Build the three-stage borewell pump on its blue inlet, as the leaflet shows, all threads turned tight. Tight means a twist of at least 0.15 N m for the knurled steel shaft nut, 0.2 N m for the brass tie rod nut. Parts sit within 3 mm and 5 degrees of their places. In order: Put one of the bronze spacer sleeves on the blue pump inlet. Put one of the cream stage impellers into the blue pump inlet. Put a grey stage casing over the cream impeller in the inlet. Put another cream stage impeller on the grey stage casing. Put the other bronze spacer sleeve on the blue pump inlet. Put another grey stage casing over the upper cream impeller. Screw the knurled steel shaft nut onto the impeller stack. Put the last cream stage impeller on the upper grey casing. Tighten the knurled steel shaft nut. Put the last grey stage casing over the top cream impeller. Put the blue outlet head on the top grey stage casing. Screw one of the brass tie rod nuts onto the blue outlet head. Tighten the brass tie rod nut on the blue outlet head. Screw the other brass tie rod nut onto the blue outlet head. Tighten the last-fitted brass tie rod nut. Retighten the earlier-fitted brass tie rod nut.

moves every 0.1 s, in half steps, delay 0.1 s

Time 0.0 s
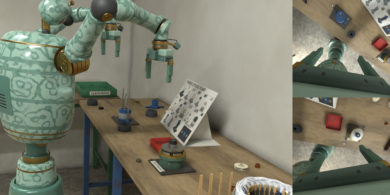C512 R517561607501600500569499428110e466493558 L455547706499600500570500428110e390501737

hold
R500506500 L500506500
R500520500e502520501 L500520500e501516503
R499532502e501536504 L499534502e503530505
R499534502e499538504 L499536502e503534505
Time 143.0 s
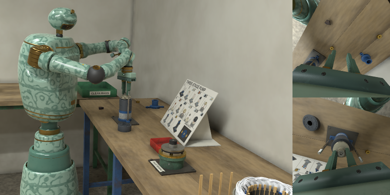C512 R477605740500600500415500553027e441572682 L465593811500600501567500575034e433547875

R500500500500390500500
R500498500500390500500
R498498499500398500500
R498500499500436500500
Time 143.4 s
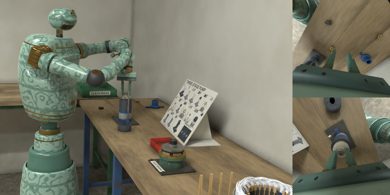C512 R477605740501600500403501475027e440577684 L465593811500600500567500575034e433547875

hold
hold
R500498500500500500500
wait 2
R497500501500502500473
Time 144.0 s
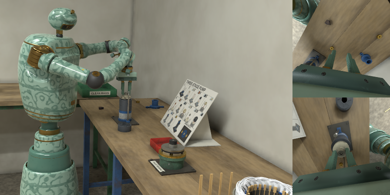C512 R477605740500600500406500465027e440577684 L465593811500600500567500575034e433547875

hold
R498498499500500500500
hold
R498498499500508500500
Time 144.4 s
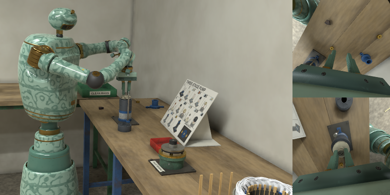C512 R477605740500600500406500466019e440577684 L465593811500600500567500575034e433547875

R498498499500546500500
R498500499500588500500e506478489
R498500499500608500500
R498500499500610500500
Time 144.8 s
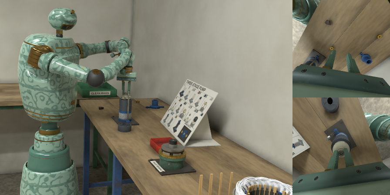C512 R477605740500600500402500519019e441573682 L465593811500600501567500575034e433547875

R498500499500612500500
R498500499500612500500e504466487
R498500499498612499500
R498500499500612500500
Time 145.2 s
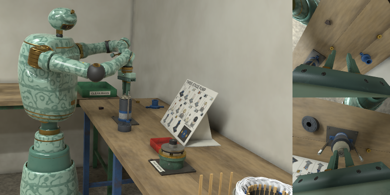C512 R477605740500600500448500585019e442565679 L465593811500600501567500575034e433547875

R498500499500612500500
R498500499499610502500
R498500499499610502500
R498500499500610500500
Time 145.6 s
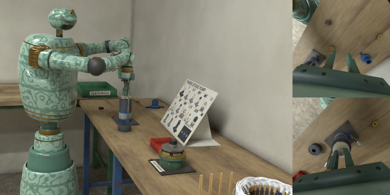C512 R477605740500600501539500592019e442557677 L465593811500600501567500575034e433547875

R498500499498610499500
R498500499498610499500
R498498499500610500500e500472500
R498498499500610500500
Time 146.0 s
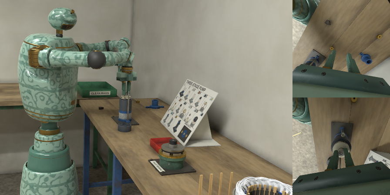C512 R477605740500600500594500533019e442549677 L465593811500600501567500575034e433547875

R500498500500610500500
R500498500500610500500
R500498500500610500500
R501498498500612500500
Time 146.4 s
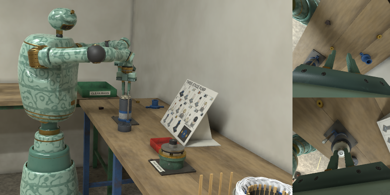C512 R476605740500600501588501452019e441542678 L465593811500600501567500575034e433547875

R501498498498610499500
R501498498498610499500
R503498499499610497500
R503498497499610497500
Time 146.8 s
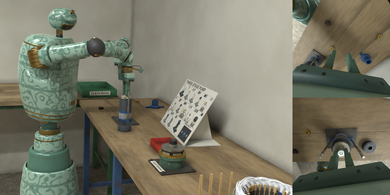C512 R476605740500600501524501403019e440534680 L465593811500600501567500575034e433547875

R503498497499610497500
R503498497499610497500e487454521
R504498495499610497500
R504498495499604497510e493478510
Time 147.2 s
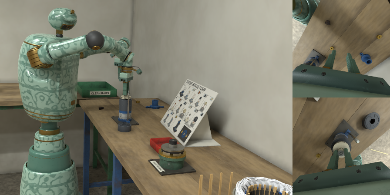C512 R476605740500600501453501412019e438525685 L465593811500600500567500575034e433547875

R504498495499564497508
R504498495499522497500
hold
R497498501500492500500
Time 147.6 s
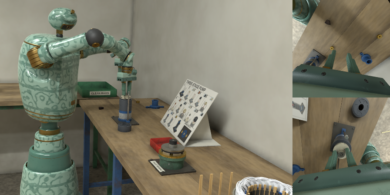C512 R477605740501600500430501429027e438524685 L465593811500600501567500575034e433547875

R497498501499452502500
R498500499499412502500
R498500499500392500500
R497500501500390500500
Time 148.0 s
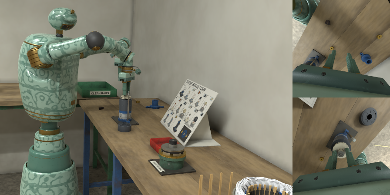C512 R477605740500600501477501403027e439530682 L465593811500600500567500575034e433547875

R497500501500390500500
R500500500499390502500
R500500500499388502500
R500500500500390500500
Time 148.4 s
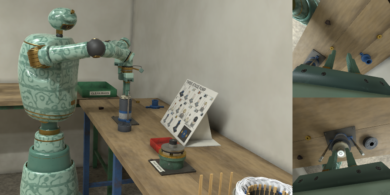C512 R477605740500600501565501424027e441539679 L465593811500600500567500575034e433547875

R497500501500390500500
R497498501500390500500
R498498499500390500500
R498500499500390500500
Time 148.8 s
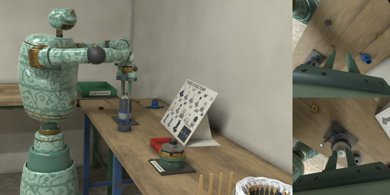C512 R477605740500600501600500498027e442547677 L465593811500600500567500575034e433547875

R499500502500390500500
R499500502500388500500
R498500499500390500500
R498500499500390500500
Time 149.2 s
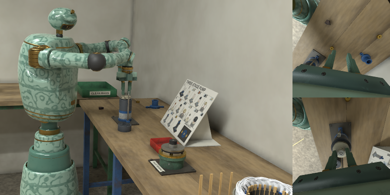C512 R477605740500600501576500565027e442555677 L465593811500600500567500575034e433547875

R498500499500390500500
R497500501500390500500
R499498502500390500500
R499498502500390500500
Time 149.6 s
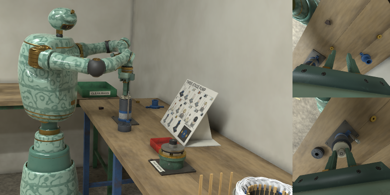C512 R477605740499600500492500600027e442562678 L465593811500600500567500575034e433547875

R497500501500388500500
R498500499500396500500
R500500500500436500500
hold
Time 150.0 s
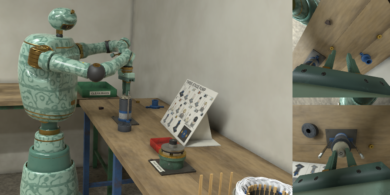C512 R477605740500600500437500578027e441568680 L465593811500600500567500575034e433547875

hold
R498498499
R498498499501500498473
hold
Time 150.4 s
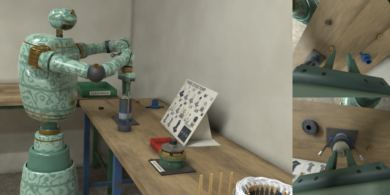C512 R477605740500600500437500578020e441568680 L465593811500600500567500575034e433547875

hold
hold
R498500499500508500500
R498500499500546500500e503490499
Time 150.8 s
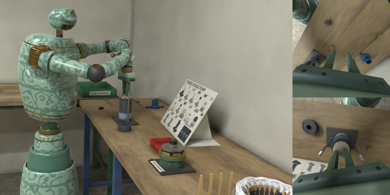C512 R477605740500600500443500582019e441568680 L465593811500600500567500575034e433547875

R498500499500588500500
R498500499500608500500
R498500499500610500500
R498500499500610500500
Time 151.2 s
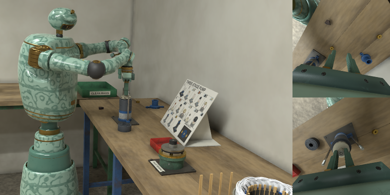C512 R477605740500600500508500600019e442561678 L465593811500600501567500575034e433547875

R498500499500612500500e501470496
R498500499500612500500
R500500500500610500500
R500500500500610500500
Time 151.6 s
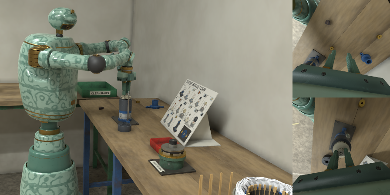C512 R477605740500600500579500561019e442554677 L465593811500600501567500575034e433547875

R501500498500610500500
R501500498500610500500
R501500498498610499500
R500500500498612499500
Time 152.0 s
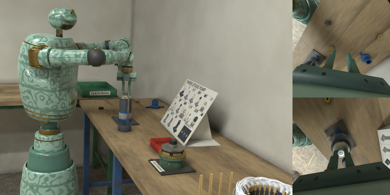C512 R476605740500600500596500472018e442546677 L465593811500600501567500575034e433547875

R500498500501610498500
R500498500501612498500
R501498498501614498500
R503498499501614498500
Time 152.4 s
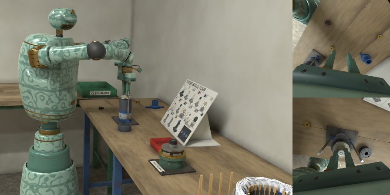C512 R476605740500600500553500415020e441538679 L465593811500600501567500575034e433547875

R503498499500612500500
R501498496500610500500
R501498496499612497500
R501498496499612497500
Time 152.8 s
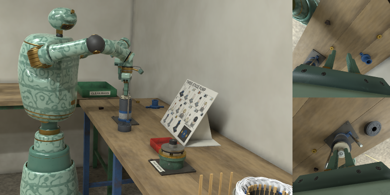C512 R477605740500600501463501407019e439530682 L465593811500600500567500575034e433547875

R499498496498604499500
R499498497500566500500
R499496497500524500500
hold
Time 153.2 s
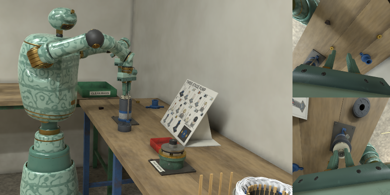C512 R477605740500600501430501429019e438525685 L465593811500600500567500575034e433547875

hold
R498496499498500499513
hold
R498498499500500500500
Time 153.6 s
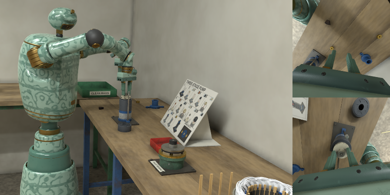C512 R477605740500600500430500429032e438525685 L465593811500600500567500575034e433547875

hold
hold
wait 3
R497500501
hold
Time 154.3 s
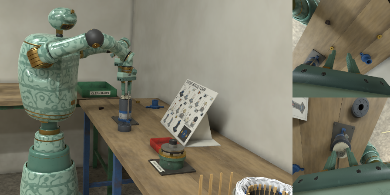C512 R477605740500600500430500429032e438525685 L465593811500600500567500575034e433547875

hold
hold
R500482500500502500500
R500466494500504500540
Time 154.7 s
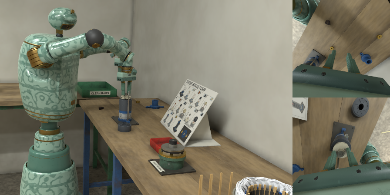C512 R477603740500600500429500430032e438524685 L465593811500600500567500575034e433547875

R501450469500506500540
R503444442500506500540e481478448
R506460416500508500528e479490428
R506486401499510502500
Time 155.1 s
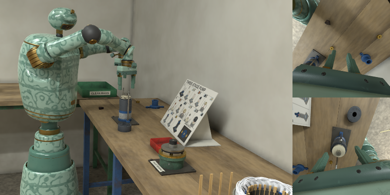C512 R477594729501600501426501433100e434520675 L465593811500600500567500575034e433547875

R506518401499510502500
R505544411500508500500
R503570425498508499500
R503584438498508499500
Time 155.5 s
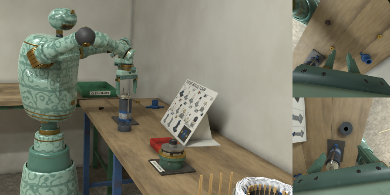C512 R478603709500600500422500438100e431525661 L465593811500600500567500575034e433547875

R502590446500508500500
R503588451500508500500
R502580461500508500500
R500568475500506500500
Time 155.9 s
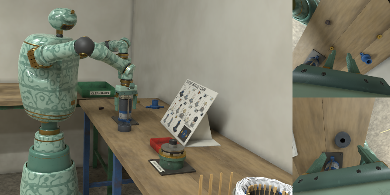C512 R479624698500600500417500444100e431536655 L465593811500600500567500575034e433547875

R500548487498504499500
R499528496
R500512500501502498500
hold
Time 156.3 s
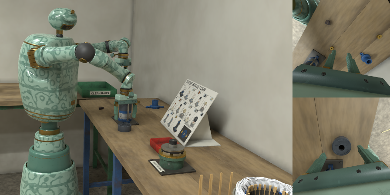C512 R479630697500600500416500445100e432541655 L465593811500600500567500575034e433547875

R497498501
R497498501
hold
hold
hold
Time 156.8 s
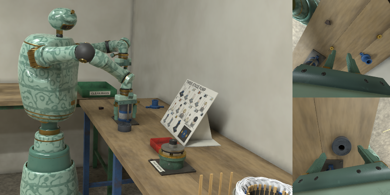C512 R479629697500600500416500445100e432541654 L465593811500600501567500575034e433547875

R498514499
R498530499
R498540499
R498542499
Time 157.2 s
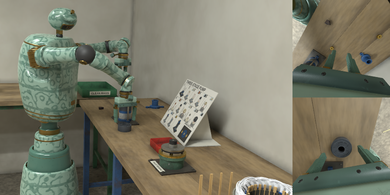C512 R479635697500600500416500445100e433544655 L465593811500600501567500575034e433547875

R498540499e501538496
R498530499e501536496
R498516499
hold
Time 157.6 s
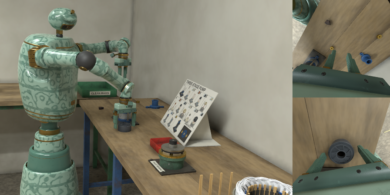C512 R479642697500600500416500445100e433550655 L465593811500600501567500575034e433547875

R500500500
R500500500500500500467
hold
hold
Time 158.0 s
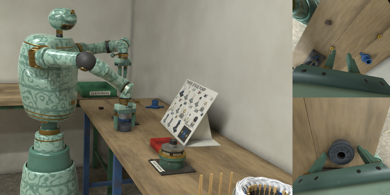C512 R479642697500600500416500445073e434551655 L465593811500600501567500575034e433547875

hold
hold
R500498500500500500493
R500498500500500500504
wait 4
R498482499
R498462499500502500500
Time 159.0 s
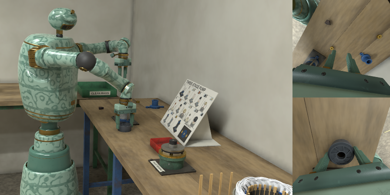C512 R479639697500600500416500445073e433550655 L465593811500600501567500575034e433547875

R499434504500506500500
R499410510500510500500
R500398519500510500500
R500398527499510502500
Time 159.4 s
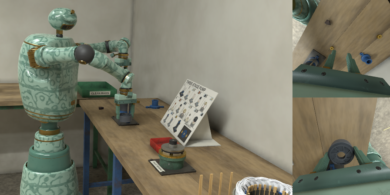C512 R479620700501600500413501451073e431539654 L465593811500600501567500575034e433547875

R500398534499510502500
R500400540500510500500
R501402544500510500500
R501410551500510500500
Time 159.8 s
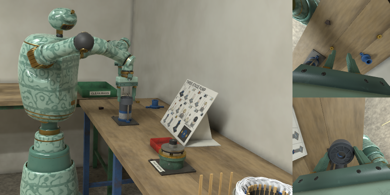C512 R479601707500600500410500457073e430526659 L465593811500600501567500575034e433547875

R502426568500510500500
R501446584500510500500
R500470586500508500500
R499486575500506500500
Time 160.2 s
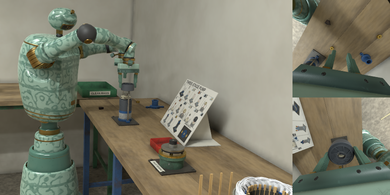C512 R480589726500600500407500464073e432518672 L465593811500600501567500575034e433547875

R500496552500506500500
R499498529
R499498510
R499498504
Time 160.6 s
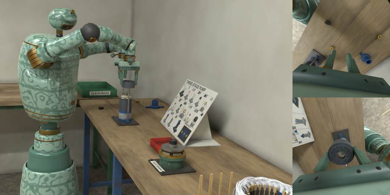C512 R480589731500600500406500466073e434518679 L465593811500600501567500575034e433547875

hold
hold
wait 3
R494502513
R487508527
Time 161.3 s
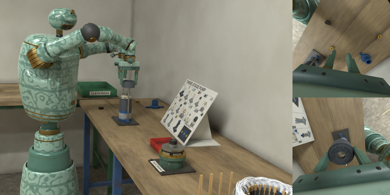C512 R480589732500600500406500466073e434518680 L465593811500600501567500575034e433547875

R482514538503500499500
R480522542
R487542529
R494560511
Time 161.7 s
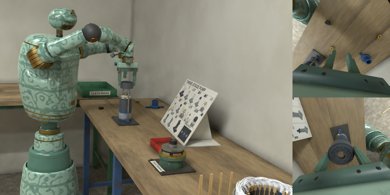C512 R476593740500600501406500466073e436520684 L465593811500600501567500575034e433547875

R499556502
R498538499
R498518499
hold
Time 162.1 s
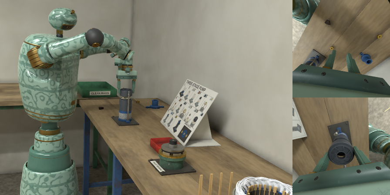C512 R476604740500600501406500466073e438525685 L465593811500600501567500575034e433547875

hold
hold
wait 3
R498506499
R498516499501500503500
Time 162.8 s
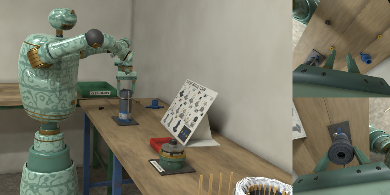C512 R476605740500600501406500466073e438525685 L465593811500600500567500575034e433547875

R497520501
R499518502500500500500
R500510500
R498504499
